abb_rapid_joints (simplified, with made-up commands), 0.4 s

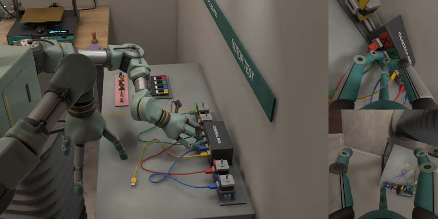R joints 113 51 -79 117 -116 139 109, 381 -245 296, 0 0 -100, 0 100 0, 142, tips 0 -82 147, 71 41 147, -71 41 147. L joints 75 37 -95 111 53 -103 -51, 619 199 52, 77 20 -61, 59 15 80, 2, tips 0 -3 141, 12 0 145, -12 -2 145. Torso joints 366. Base. Camera 650 -931 914, -11 83 -55, 99 13 -1
T_ROB_R: MoveAbsJ [112.7,51.1,-78.5,116.9,-116.1,138.9,108.6], v10, fine, tool0;
T_ROB_R: g_MoveTo 142.1;
T_ROB_R: Set_thumb [0.0,-81.8,146.7];
T_ROB_R: Set_index [70.7,40.8,146.7];
T_ROB_R: Set_middle [-70.7,40.8,146.7];
T_ROB_L: MoveAbsJ [75.1,36.6,-95.3,110.8,52.5,-102.6,-50.6], v10, fine, tool0;
T_ROB_L: g_MoveTo 1.8;
T_ROB_L: Set_thumb [0.0,-2.6,140.7];
T_ROB_L: Set_index [12.4,-0.1,144.5];
T_ROB_L: Set_middle [-11.6,-2.4,144.5];
Set_torso [366.1];
Set_base [0.0,0.0,0.0];

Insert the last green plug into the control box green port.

T_ROB_R: MoveAbsJ [112.7,51.1,-78.3,117.2,-116.0,139.0,108.8], v10, fine, tool0;
T_ROB_L: MoveAbsJ [76.7,38.2,-94.4,117.3,58.2,-107.7,-48.4], v80, fine, tool0;
T_ROB_L: g_MoveTo 22.3;
T_ROB_L: Set_thumb [0.0,18.4,146.9];
T_ROB_L: Set_index [17.9,-8.8,146.8];
T_ROB_L: Set_middle [-16.1,-8.8,146.5];
